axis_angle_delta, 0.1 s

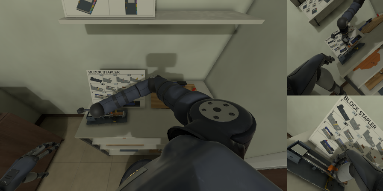R 531 -97 885, 2 -2 -100, 80 -60 3, 8, tips 14 35 124, 23 58 125, 6 58 125, -10 43 56, -22 42 51. L 424 225 957, 27 -32 -91, -58 70 -42, 96, tips 15 12 123, 21 -106 124, 4 -106 125, -13 -107 122, -28 -104 102. Base. Head -41 49. Camera 109 -50 1468, 49 -42 -76, -65 -76 0

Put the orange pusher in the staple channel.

right position: -0.2 0.2 -0.3; rotation: -0.54 -0.84 0.00 7.1; gripper: 0.0; thumb: 0.1 1.5 -0.5; index: -0.1 -0.8 -0.3; middle: 0.0 -0.7 -0.3; ring: 0.0 0.0 0.0; little: 0.0 0.0 0.0
left position: 0.0 0.0 0.0
base: 0.0 0.0 0.0
